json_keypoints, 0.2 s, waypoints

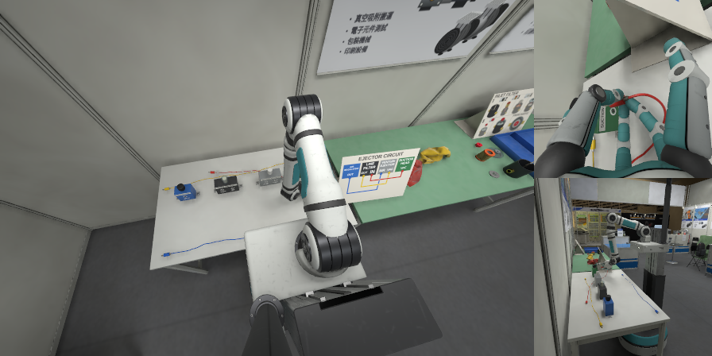R 447 -205 99, 39 -77 -51, -2 54 -84, 9, tips 0 -12 145, 88 -28 145, 6 10 145, -6 12 147, -89 -29 145. Base. Camera 9 172 976, 50 -11 -86, -21 -98 0
{"arm": {"points": [400.1, -112.4, 159.7, 446.8, -212.6, 110.9, 446.3, -196.8, 86.5], "thumb": [0.0, -12.0, 145.5], "index": [88.1, -28.3, 145.4], "middle": [6.4, 10.1, 145.3], "ring": [-6.4, 12.1, 146.7], "little": [-88.7, -28.7, 145.5]}, "base": [0.0, 0.0, 0.000]}

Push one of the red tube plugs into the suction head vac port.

{"arm": {"points": [410.2, -103.7, 148.4, 457.1, -201.4, 95.9, 456.5, -190.5, 79.0], "thumb": [0.0, 10.3, 130.2], "index": [88.6, -28.7, 145.2], "middle": [-4.7, -6.0, 132.2], "ring": [5.7, -7.9, 131.7], "little": [-88.6, -28.6, 145.5]}}
